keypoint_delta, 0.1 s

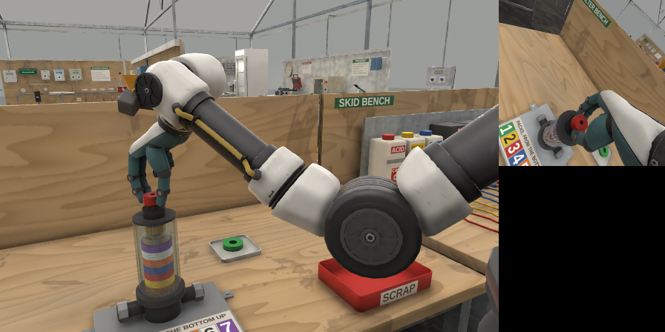R -171 194 565, 0 100 0, -80 0 60, 26, tips 16 26 124, 23 67 125, 6 67 125, -10 42 56, -22 42 51. Base. Camera 413, 0 24 97, 100 1 0

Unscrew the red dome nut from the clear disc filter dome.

R500500501495500523506500477t500514496i499493498m501494498r500500500l500500500
